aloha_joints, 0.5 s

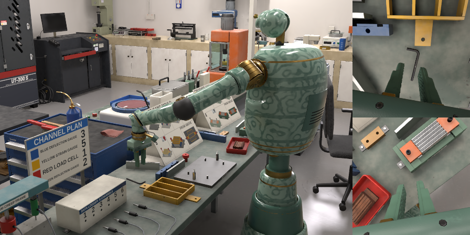R joints 39 79 -78 136 47 -78 -72, 326 -334 947, 42 -9 -90, -21 -98 0, 21. L joints 42 65 -57 74 100 -85 31, 417 522 899, -1 0 -100, -3 100 0, 26. Torso joints 436. Base. Camera -938 1715 1669, 66 -69 -29, -73 -69 -1
[0.739, 1.143, -0.991, 1.286, 1.745, -1.486, 0.539, 0.24, 0.686, 1.373, -1.356, 2.378, 0.823, -1.367, -1.261, 0.19, 0.436, 0.000, 0.000, 0.000]

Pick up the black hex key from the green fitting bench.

[0.740, 1.141, -0.991, 1.285, 1.745, -1.487, 0.541, 0.24, 0.686, 1.373, -1.356, 2.376, 0.824, -1.363, -1.264, 0.19, 0.436, -0.001, 0.029, -0.013]
